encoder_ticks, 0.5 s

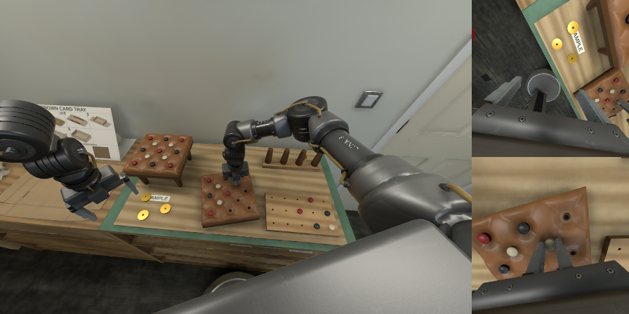R joints 81 14 -112 81 -65 -5 -14, 535 -135 85, 0 0 -100, -15 -99 0, 22. L joints 112 40 -117 125 -70 7 21, 440 271 284, 0 0 -100, 48 -88 0, 110. Torso joints 905. Base. Head -16 49. Camera 125 -21 748, 63 -18 -75, -27 -96 0
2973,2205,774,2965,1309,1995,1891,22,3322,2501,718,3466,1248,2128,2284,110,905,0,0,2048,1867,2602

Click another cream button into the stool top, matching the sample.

2958,2199,768,2944,1321,1991,1878,0,3322,2501,718,3464,1248,2129,2282,110,905,0,0,2048,1868,2602
